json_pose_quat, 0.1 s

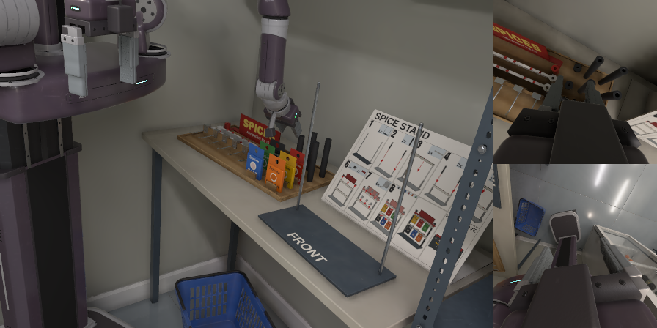R 298 -185 417, 0 1 -100, 0 -100 -1, 94. L 344 541 152, 7 71 -70, 99 -11 -1, 44. Base. Camera 795 -683 601, -40 82 -41, 88 47 10
{"right": {"position": [0.298, -0.185, 0.417], "rotation": [0.003, -1.000, 0.000, -0.002], "gripper": 0.094}, "left": {"position": [0.344, 0.541, 0.152], "rotation": [0.259, -0.689, -0.614, -0.284], "gripper": 0.044}, "base": [0.000, 0.000, 0.000]}

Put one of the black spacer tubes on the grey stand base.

{"left": {"position": [0.347, 0.536, 0.157]}}
